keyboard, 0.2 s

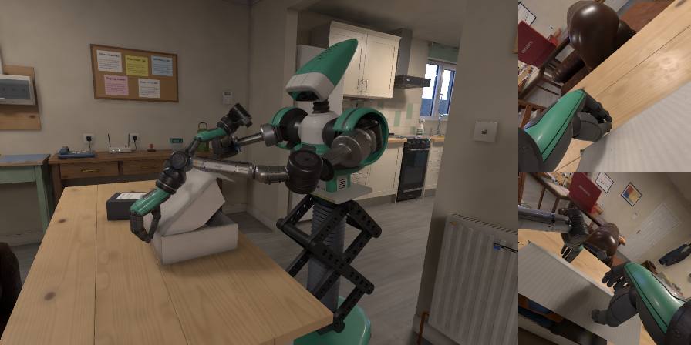R -186 176 932, -21 97 -12, -84 -24 -49, 54, tips 15 12 124, 21 81 125, 4 81 125, -12 82 121, -27 83 109. L -293 339 731, 5 100 2, 88 -5 47, 0, tips 15 -41 124, 21 -51 126, 4 -50 124, -13 -51 122, -28 -53 109. Base. Camera 1205, 1 21 98, 100 -3 0

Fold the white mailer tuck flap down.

R> f4 s1 j1
